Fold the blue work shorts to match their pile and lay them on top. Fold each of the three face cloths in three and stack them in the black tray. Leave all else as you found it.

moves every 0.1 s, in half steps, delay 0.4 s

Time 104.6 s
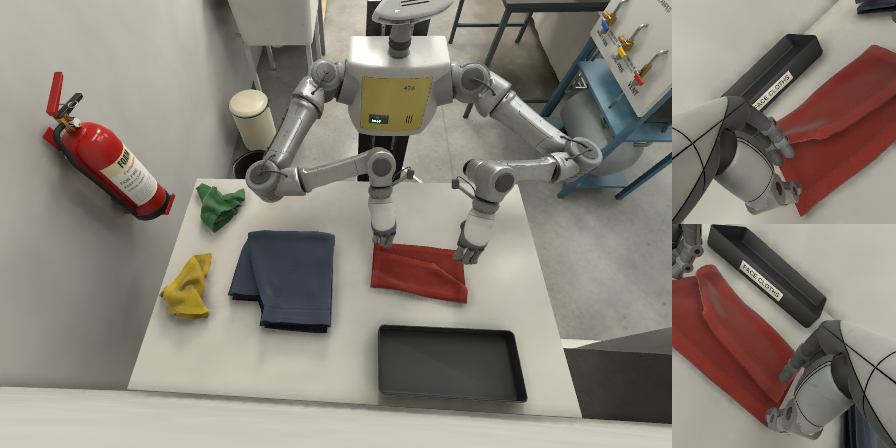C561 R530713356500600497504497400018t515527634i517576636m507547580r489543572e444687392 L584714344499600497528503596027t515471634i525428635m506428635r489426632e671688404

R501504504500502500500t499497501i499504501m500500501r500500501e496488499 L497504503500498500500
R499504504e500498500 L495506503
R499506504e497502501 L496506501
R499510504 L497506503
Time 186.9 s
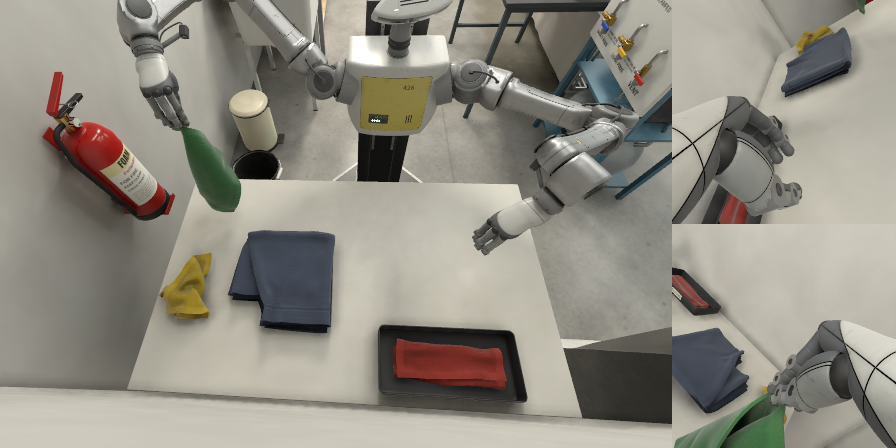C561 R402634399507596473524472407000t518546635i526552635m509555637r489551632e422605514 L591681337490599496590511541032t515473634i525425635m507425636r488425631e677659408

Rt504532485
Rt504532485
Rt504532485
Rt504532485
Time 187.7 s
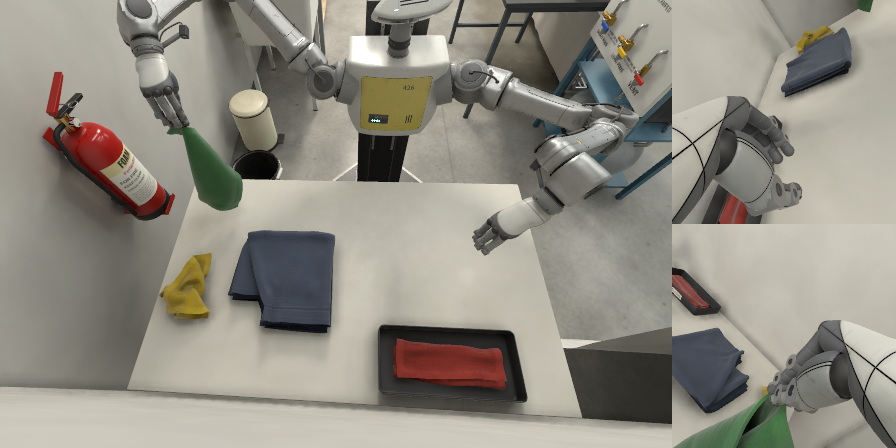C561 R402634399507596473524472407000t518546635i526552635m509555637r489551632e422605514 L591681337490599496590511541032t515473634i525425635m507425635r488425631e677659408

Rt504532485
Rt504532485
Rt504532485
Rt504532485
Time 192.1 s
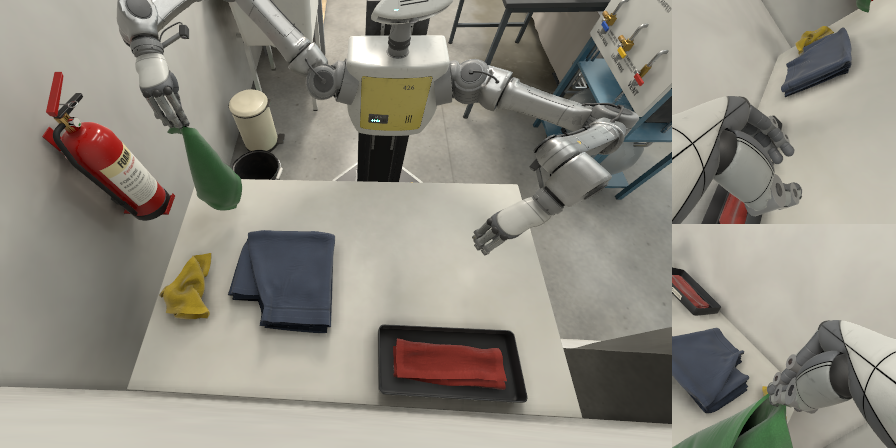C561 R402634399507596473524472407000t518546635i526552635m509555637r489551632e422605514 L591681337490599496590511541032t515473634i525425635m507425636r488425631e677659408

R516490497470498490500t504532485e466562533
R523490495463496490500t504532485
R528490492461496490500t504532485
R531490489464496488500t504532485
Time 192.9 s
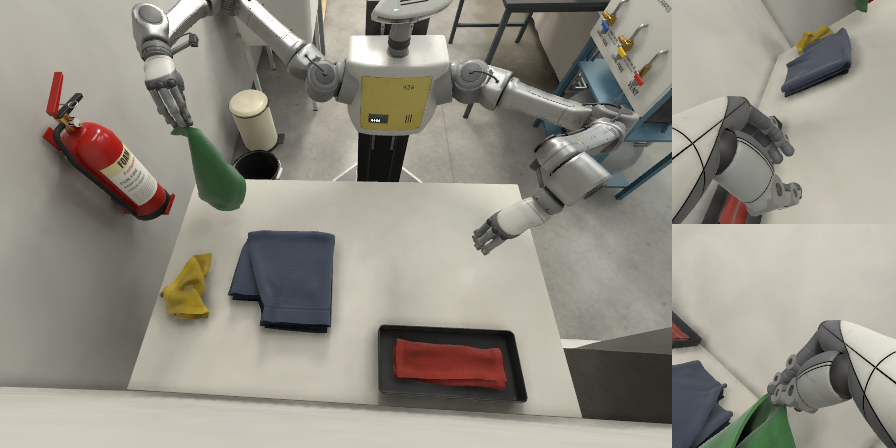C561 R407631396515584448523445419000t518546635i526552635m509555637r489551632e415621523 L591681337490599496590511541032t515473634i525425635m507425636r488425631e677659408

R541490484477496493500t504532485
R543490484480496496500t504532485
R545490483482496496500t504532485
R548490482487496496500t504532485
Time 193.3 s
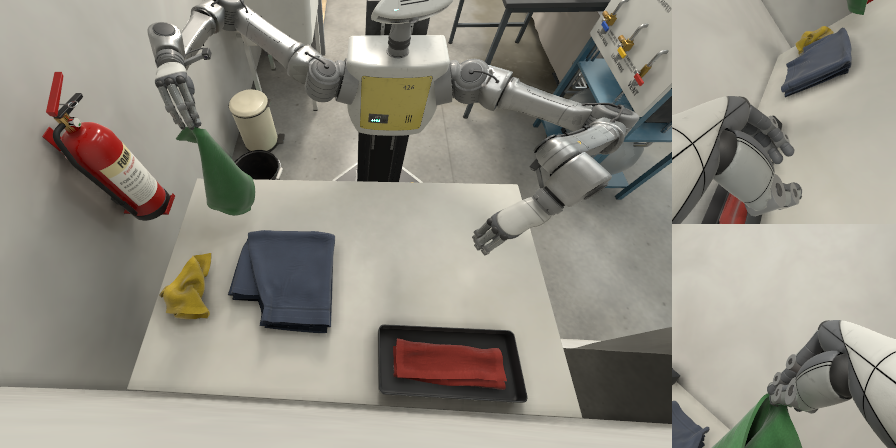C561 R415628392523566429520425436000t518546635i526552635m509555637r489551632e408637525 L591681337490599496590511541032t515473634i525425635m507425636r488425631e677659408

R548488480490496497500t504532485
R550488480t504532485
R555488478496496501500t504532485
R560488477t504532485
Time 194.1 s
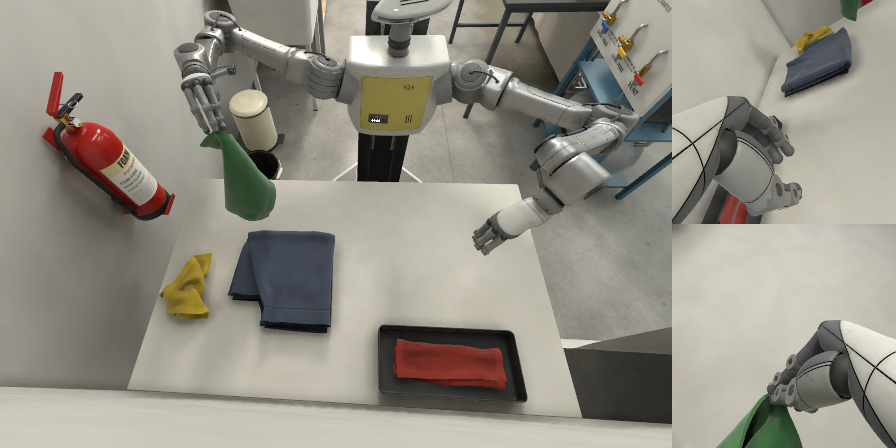C561 R434624383530552420519415451000t518546635i526552635m509555637r489551632e400647515 L591681337490599496590511541032t515473634i525425635m507425635r488425631e677659408

R576488472500496500500t504532485
R577488474499496502500t504532485
R577490474500494500500t504532485
R577492476t504532485
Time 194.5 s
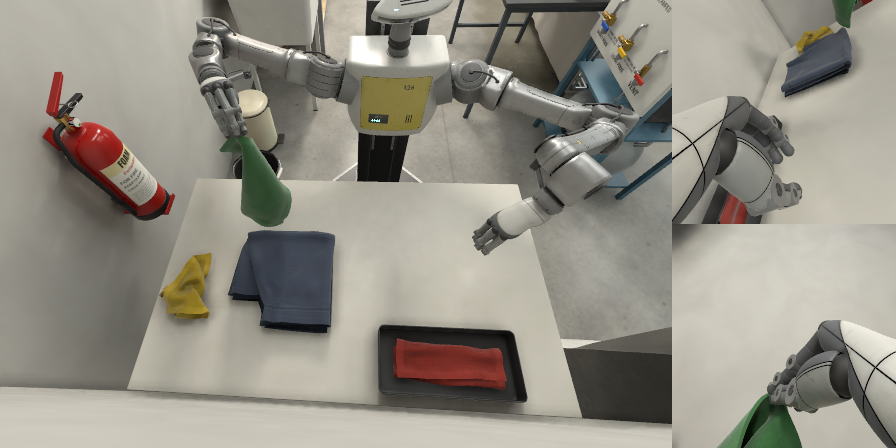C561 R448622377533552421521414453000t518546635i526552635m509555637r489551632e396645503 L591681337490599496590511541032t515473634i525425635m507425635r488425631e677659408

R574492478502496501500t504532485
R576496480504498501500t504532485
R578498481506500502500t504532485
R582500480510504503500t504532485
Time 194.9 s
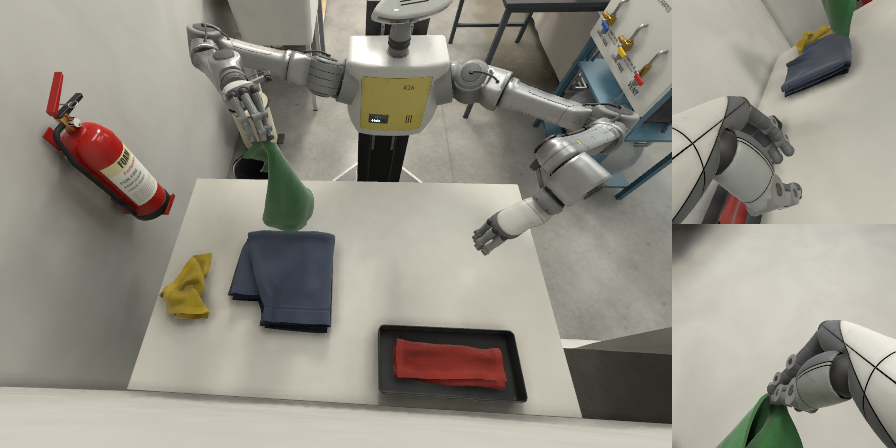C561 R464621370536552423522415453000t518546635i526552635m509555637r489551632e394641489 L591681337490599496590511541032t515473634i525425635m507425635r488425631e677659408

R584504479515508505500t504532485
R586510479519510506500t504532485
R586512481520512509500t504532485
R583512483522512509500t504532485
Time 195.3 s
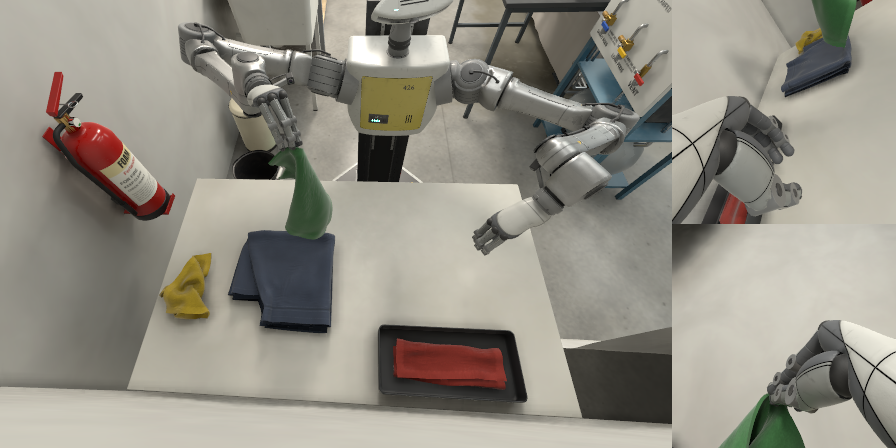C561 R479621365536555425523417450000t518546635i526552635m509555637r489551632e396631476 L591681337490599496590511541032t515473634i525425635m507425635r488425631e677659408

R579512483524514512500t504532485
R572512485526514510500t504532485
R564510489526514510500t504532485
R556508490524512510500t504532485
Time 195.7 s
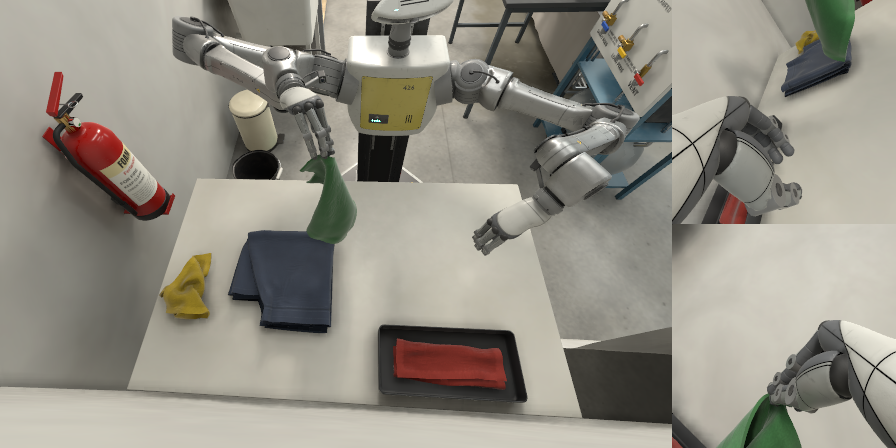C561 R494623361529565430523424439000t518546635i526552635m509555637r489551632e401621463 L591681337490599496590511541032t515473634i525425635m507425635r488425631e677659408

R547506492523512507500t504532485e569438468
R540506494522512505500t504532485e565444475
R535506495522512505500t504532485e564450478
R533506494523510505500t504532485
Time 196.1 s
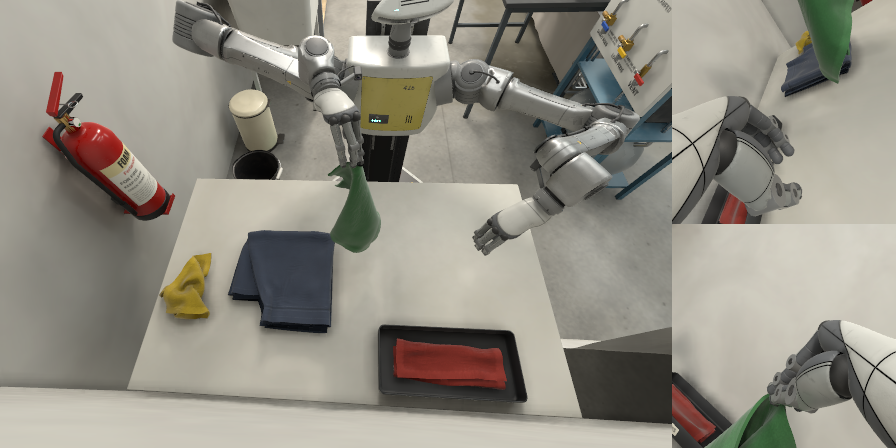C561 R509627358518579441522438424000t518546635i526552635m509555637r489551632e414605449 L591681337490599496590511541032t515473634i525425635m507425636r488425631e677659408

R533506494525510506500t504532485
R530504493526510504500t504532485
R527504494526512504500t504532485
R520504496524512504500t504532485
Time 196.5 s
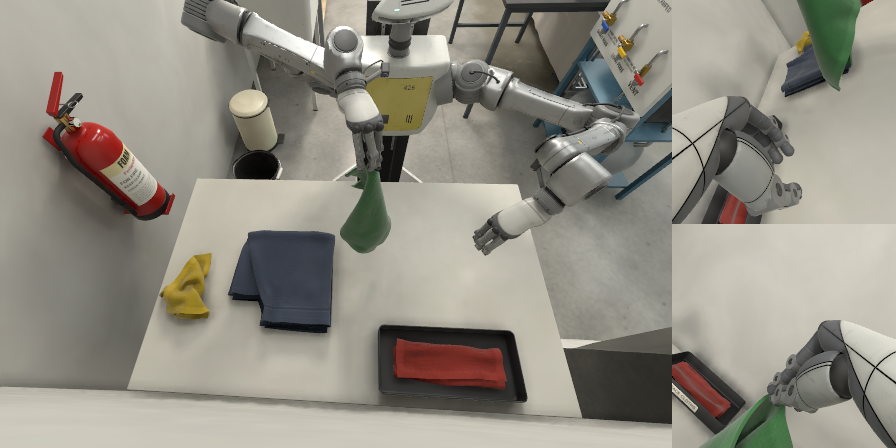C561 R518630356509589455517455413000t518546635i526552635m509555637r489551632e430592443 L591681337490599496590511541032t515473634i525425635m507425636r488425631e677659408

R515504499524510504500t504532485
R507504498520508502500t504532485
R503502499515506500500t504532485
R499500502508504501500t504532485
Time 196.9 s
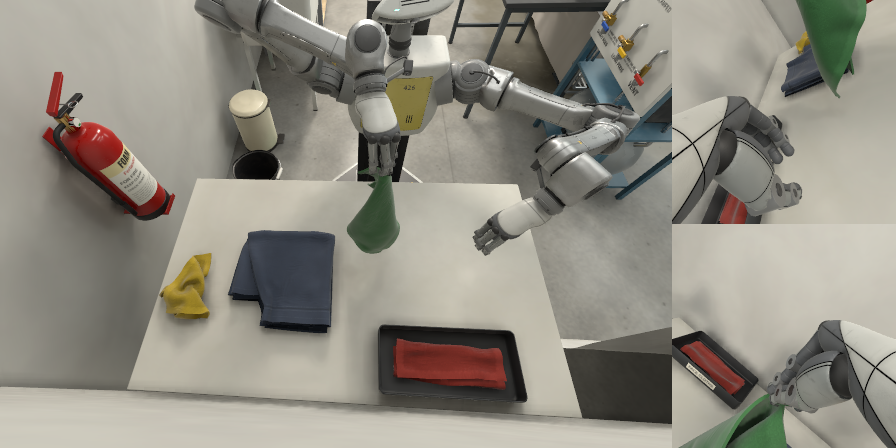C561 R524631355503596473511472405000t518546635i526552635m509555637r489551632e442585439 L591681337490599496590511541032t515473634i525425635m507425636r488425631e677659408

Rt504532485
Rt504532485
Rt504532485
Rt504532485
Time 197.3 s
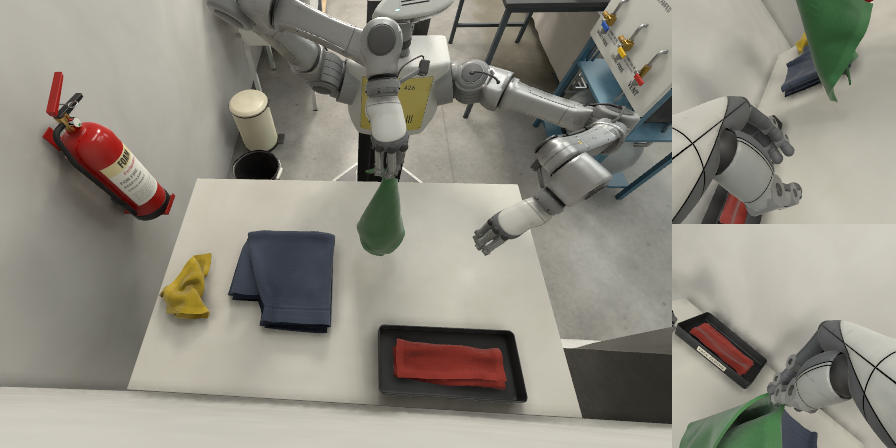C561 R526632355501599485506485401000t518546635i526552635m509555637r489551632e447584436 L591681337490599496590511541032t515473634i525425635m507425635r488425631e677659408

Rt504532485
Rt504532485
R495500503t504532485
Rt504532485
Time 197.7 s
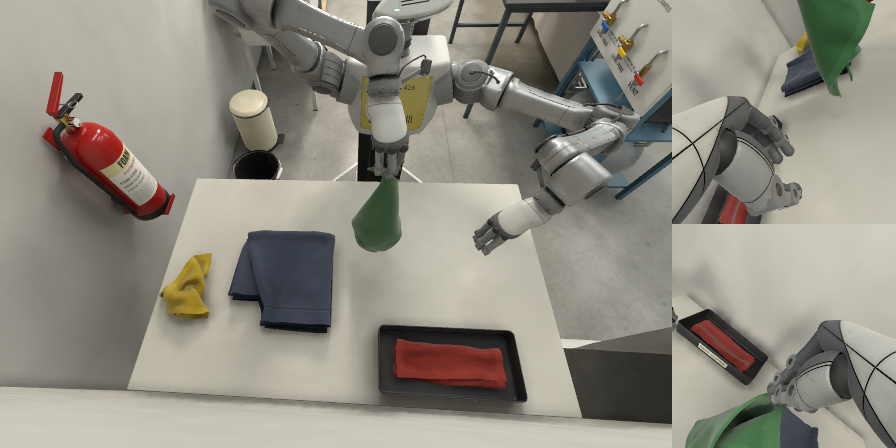C561 R526632355500599486506486401000t518546635i526552635m509555637r489551632e447584436 L591681337490599496590511541032t515473634i525425635m507425636r488425631e677659408

R495498503t504532485
Rt504532485
Rt504532485
Rt504532485
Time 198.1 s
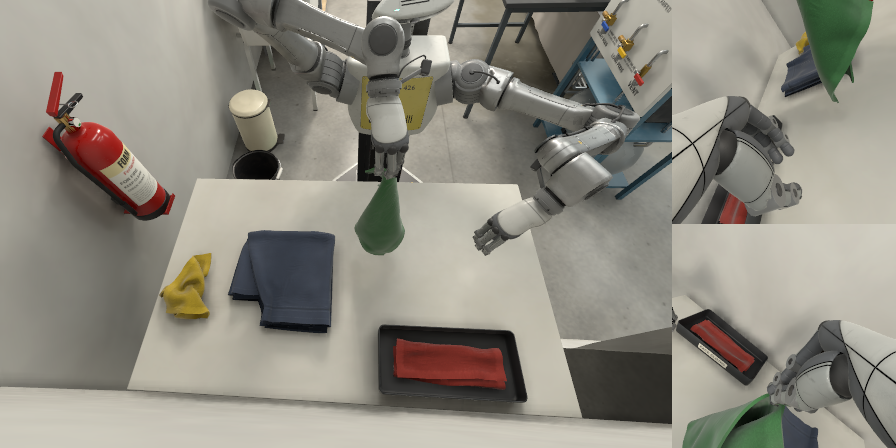C561 R526632355500599486506486401000t518546635i526552635m509555637r489551632e447584436 L591681337490599496590511541032t515473634i525425635m507425635r488425631e677659408

Rt504532485
Rt504532485
Rt504532485
Rt504532485
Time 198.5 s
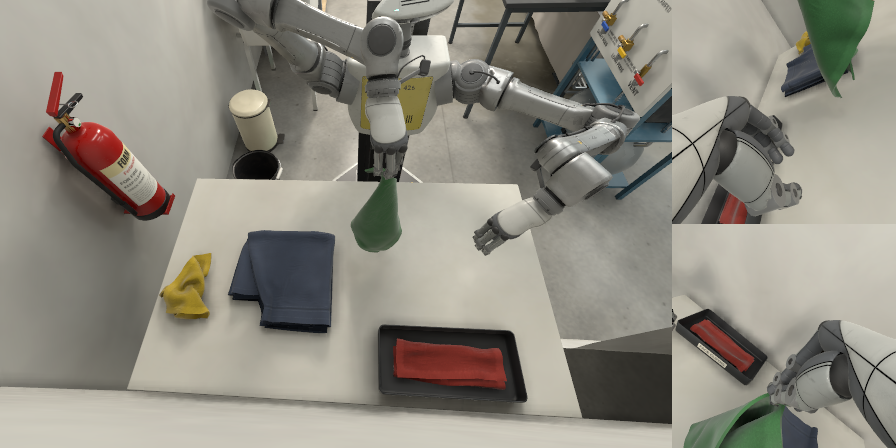C561 R525632355501599486506486401000t518546635i526552635m509555637r489551632e447584437 L591681337490599496590511541032t515473634i525425635m507425635r488425631e677659408

Rt504532485
Rt504532485
Rt504532485
Rt504532485
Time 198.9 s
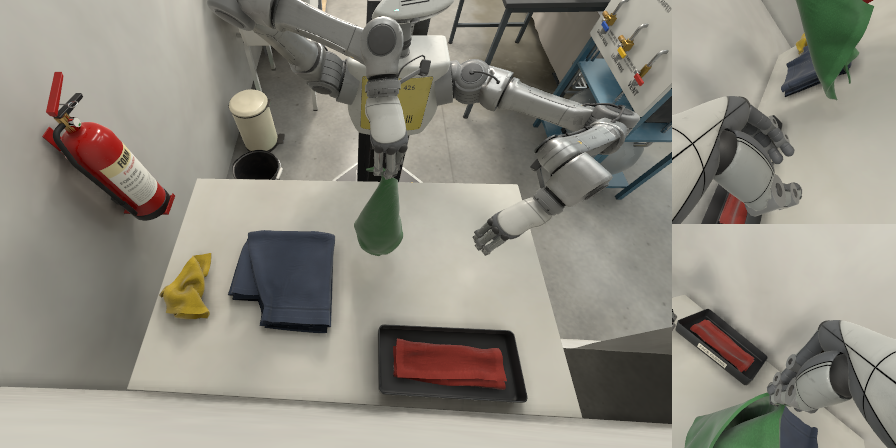C561 R525632355500599486506486401000t518546635i526552635m509555637r489551632e447584436 L591681337490599496590511541032t515473634i525425635m507425635r488425631e677659408

Rt504532485
Rt504532485
Rt504532485
Rt504532485
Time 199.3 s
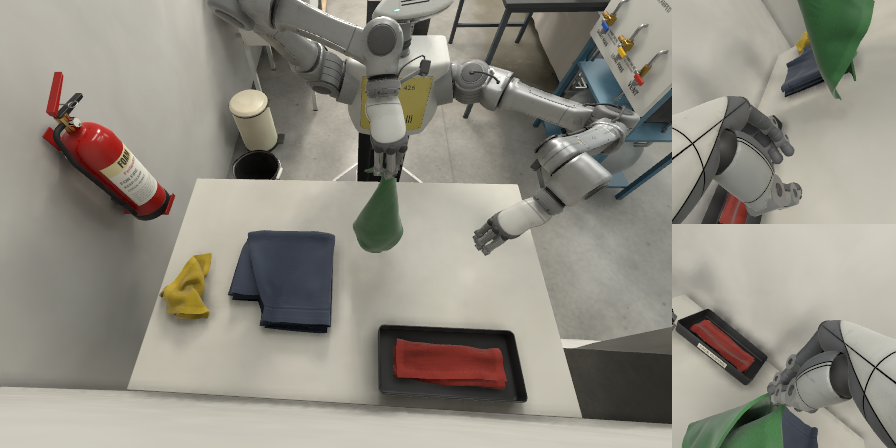C561 R526632355500599486506486401000t518546635i526552635m509555637r489551632e447584436 L591681337490599496590511541032t515473634i525425635m507425636r488425631e677659408

Rt504532485
Rt504532485
Rt504532485
Rt504532485
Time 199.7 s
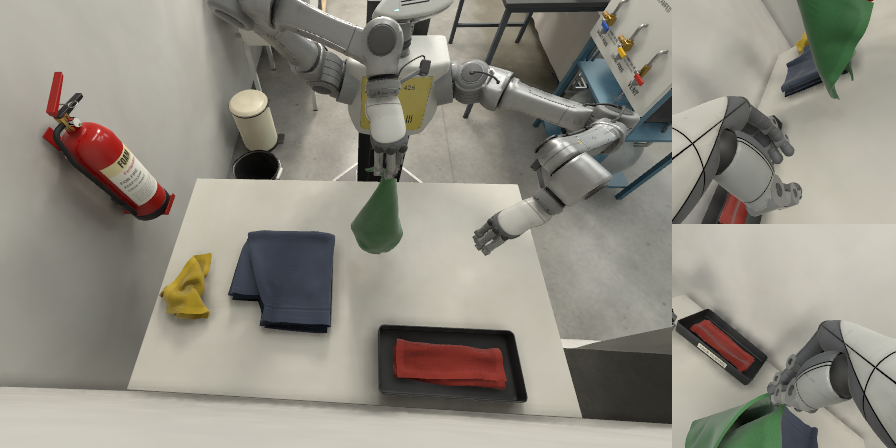C561 R526632355500599486506486401000t518546635i526552635m509555637r489551632e447584436 L591681337490599496590511541032t515473634i525425635m507425635r488425631e677659408

Rt504532485
Rt504532485
Rt504532485
Rt504532485
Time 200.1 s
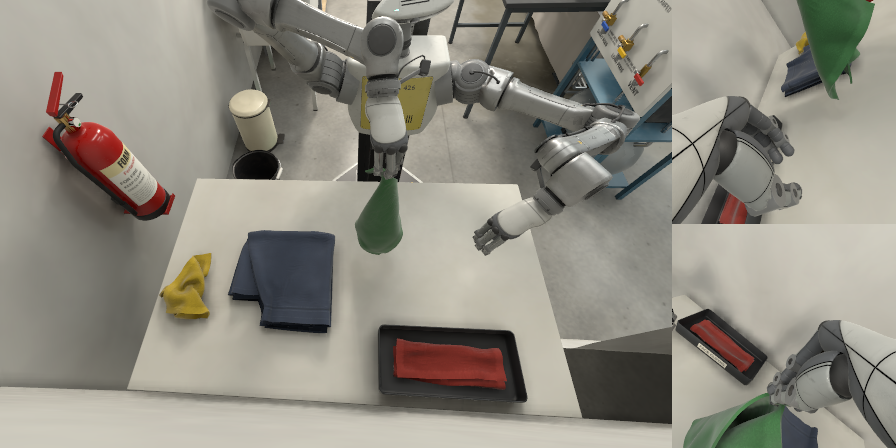C561 R526632355500599486506486401000t518546635i526552635m509555637r489551632e447584436 L591681337490599496590511541032t515473634i525425635m507425636r488425631e677659408

Rt504532485
Rt504532485
Rt504532485
Rt504532485
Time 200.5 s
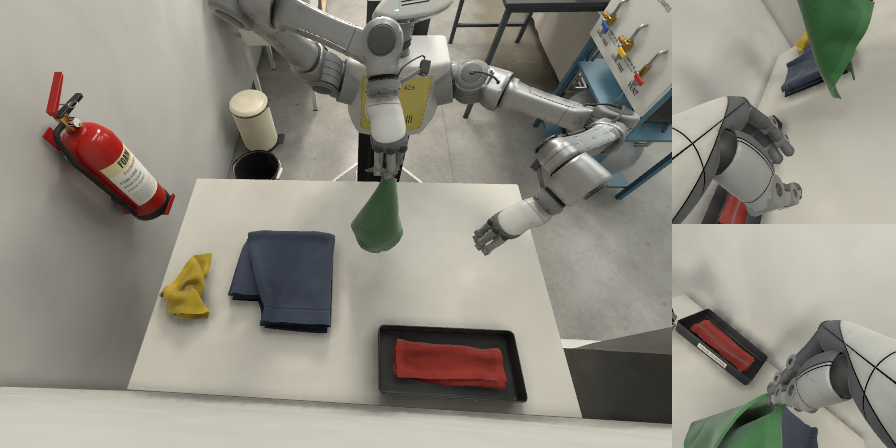C561 R525632355500599486506486401000t518546635i526552635m509555637r489551632e447584436 L591681337490599496590511541032t515473634i525425635m507425635r488425631e677659408

Rt504532485
Rt504532485
Rt504532485
Rt504532485
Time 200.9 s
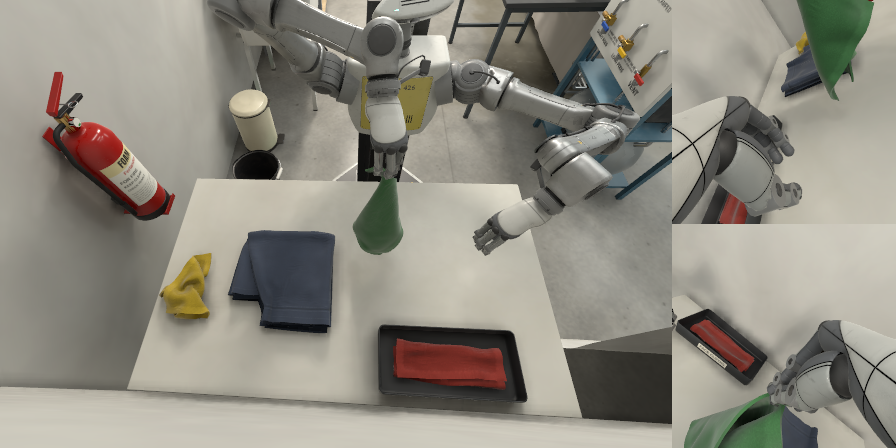C561 R525632355500599486506486401000t518546635i526552635m509555637r489551632e447584436 L591681337490599496590511541032t515473634i525425635m507425636r488425631e677659408

Rt504532485
Rt504532485
Rt504532485
Rt504532485
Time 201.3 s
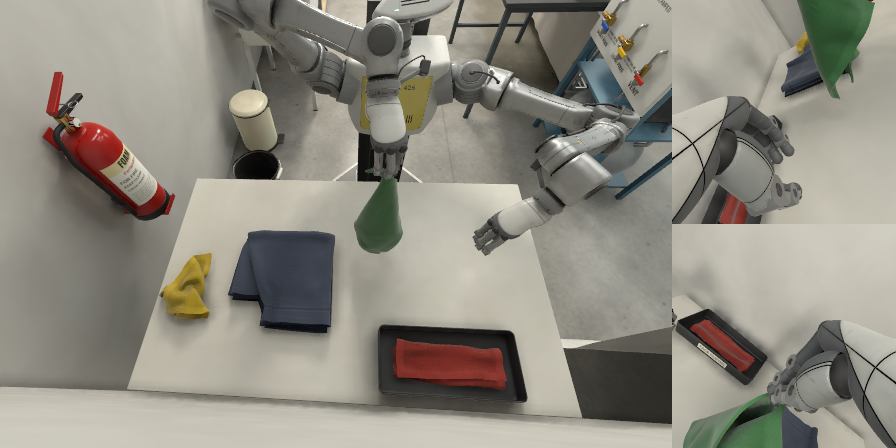C561 R525632355500599486506486401000t518546635i526552635m509555637r489551632e447584436 L591681337490599496590511541032t515473634i525425635m507425635r488425631e677659408

Rt504532485
Rt504532485
Rt504532485
Rt504532485
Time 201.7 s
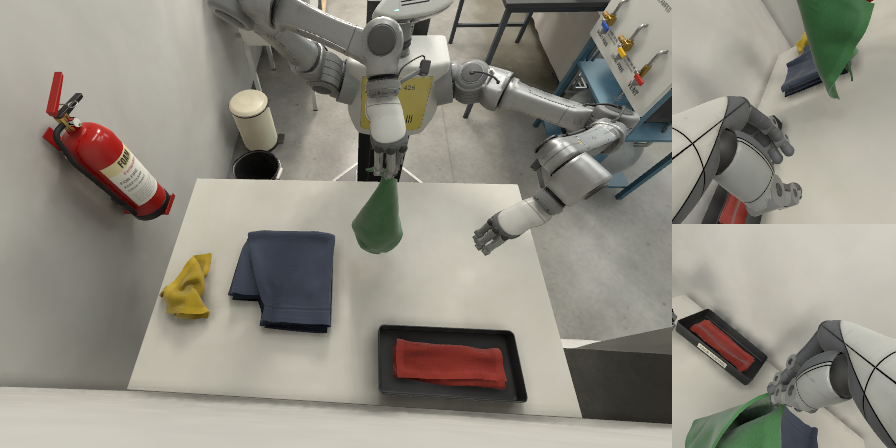C561 R526632355500599486506486401000t518546635i526552635m509555637r489551632e447584436 L591681337490599496590511541032t515473634i525425635m507425635r488425631e677659408

Rt504532485
Rt504532485
Rt504532485
Rt504532485
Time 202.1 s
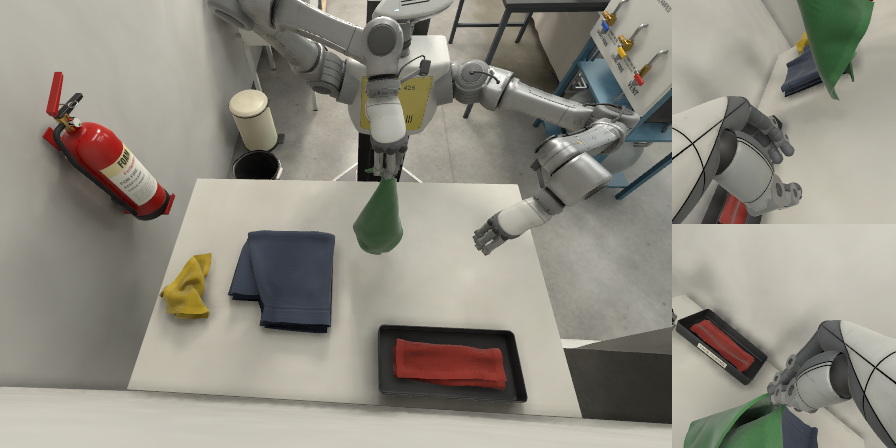C561 R526632355500599486506486401000t518546635i526552635m509555637r489551632e447584436 L591681337490599496590511541032t515473634i525425635m507425635r488425631e677659408

Rt504532485
Rt504532485
Rt504532485
Rt504532485
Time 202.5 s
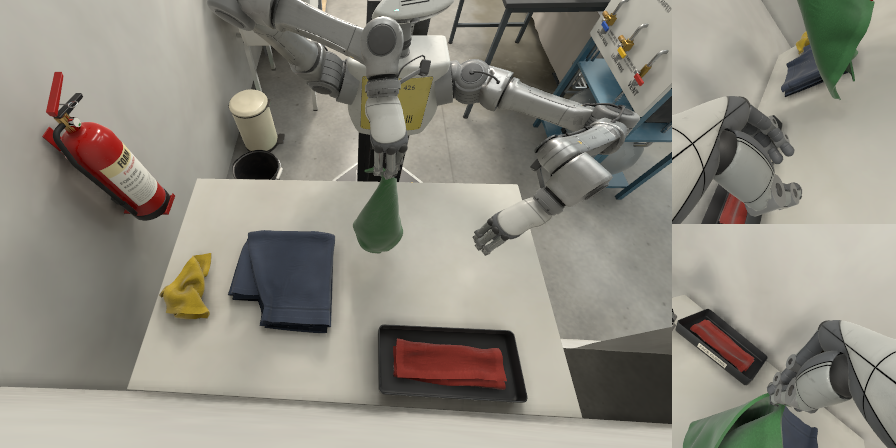C561 R526632355500599486506486401000t518546635i526552635m509555637r489551632e447584436 L591681337490599496590511541032t515473634i525425635m507425636r488425631e677659408

Rt504532485
Rt504532485
Rt504532485
Rt504532485
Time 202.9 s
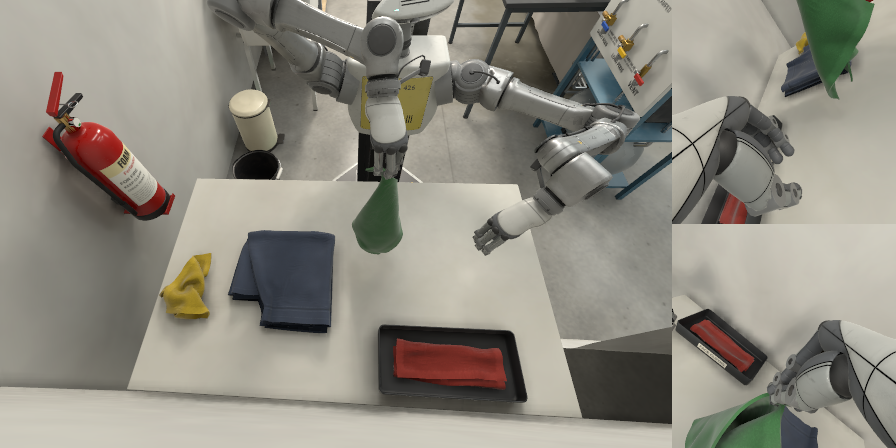C561 R525632355500599486506486401000t518546635i526552635m509555637r489551632e447584436 L591681337490599496590511541032t515473634i525425635m507425635r488425631e677659408

Rt504532485
Rt504532485
Rt504532485
Rt504532485
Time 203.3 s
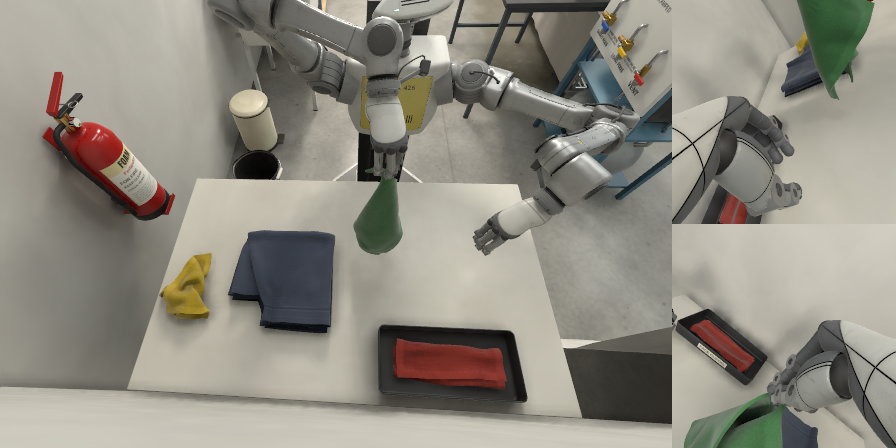C561 R526632355500599486506486401000t518546635i526552635m509555637r489551632e447584436 L591681337490599496590511541032t515473634i525425635m507425635r488425631e677659408

Rt504532485
Rt504532485
Rt504532485
Rt504532485 L497496503500498500500t499503500i500497500m500497500r500496500
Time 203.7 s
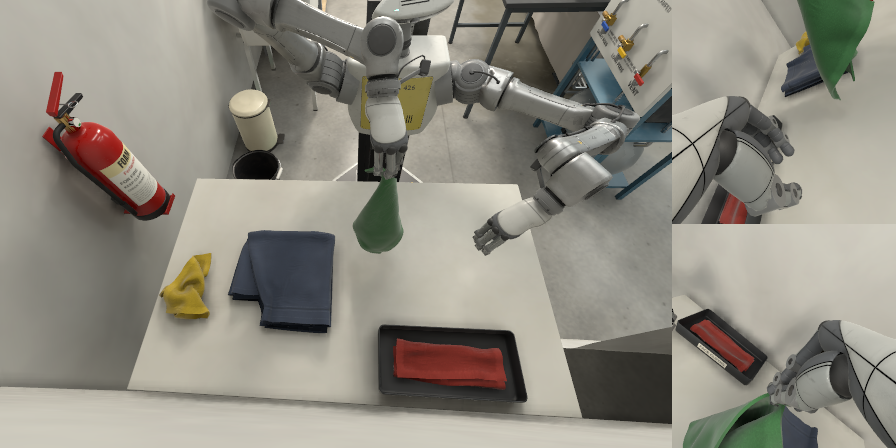C561 R525632355500599486506486401000t518546635i526552635m509555637r489551632e447584436 L591681337490599496590511541032t515473634i525425635m507425635r488425631e677659408

R498498499501504498500t504532485 L494492504501494503500t499507500i500493500m500493500r500493500
R499496497501510498500t504532485 L490488505500490506500t499508500i500492500m500492500r500492500
R499496496503514499500t504532485e524490497 L487484506499486510500
R500494494503518499500t504532485 L485482508501482511500
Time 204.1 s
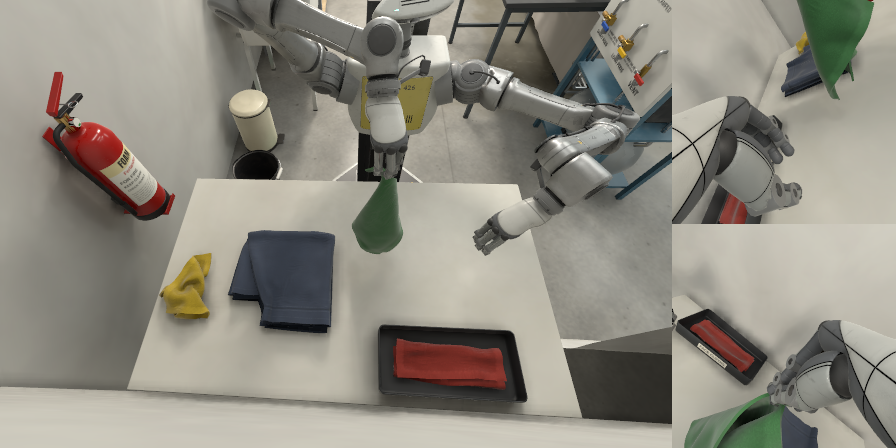C561 R525632355500599486506486401000t518546635i526552635m509555637r489551632e447584436 L591681337490599496590511541032t515473634i525425635m507425636r488425631e677659408

R500494494503520497500t504532485 L485480508502480513500
R499494491503522497500t504532485 L482480509501478515500
R499496491503522499500t504532485 L482480509501478515500
R501496492503522499500t504532485 L482478509501478515500
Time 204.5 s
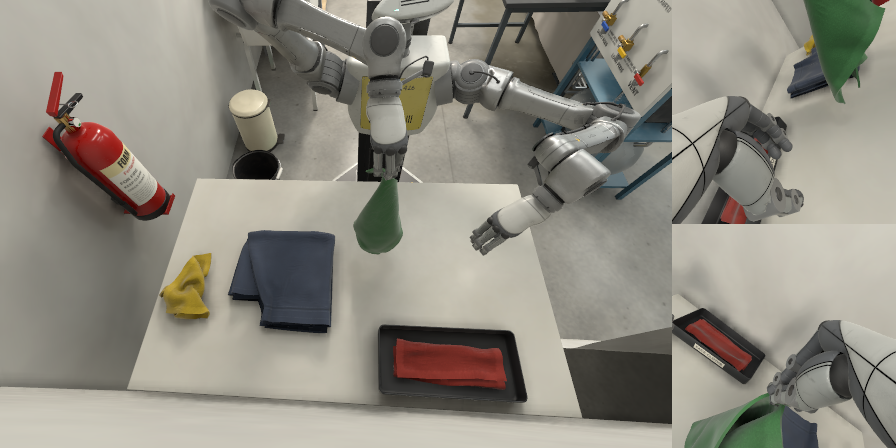C561 R526632354501599487499487401000t518546635i526552635m509555637r489551632e451582436 L589679338486599495586515548048t513481634i525417635m507417636r488416631e678659410

R500494494503522499500t504532485 L482478509501476515500
R499494491503524497500t504532485 L480478508501476515500
R499494491503524497500t504532485 L480478508501476515500
R499496491503524497500t504532485 L482478509501476515500
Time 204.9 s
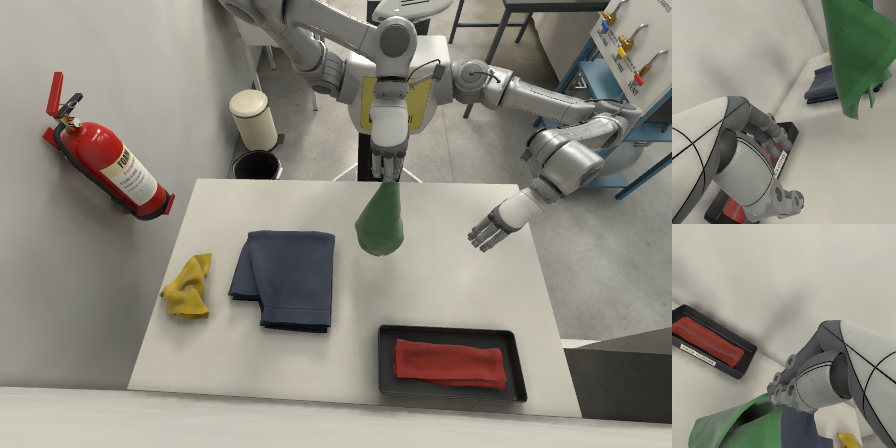C561 R526631352500599489483490402000t518546635i526552635m509555637r489551632e456580435 L586675339477597494576522561049t513482634i525417635m507417636r488416631e680658413

R499494491503522499500t504532485 L482480509501476515500
R501494492503522499500t504532485e538494493 L482480509501474515500
R501494492503524499500t504532485 L482480509501474515500
R498494493503524497500t504532485 L482478511501474517500
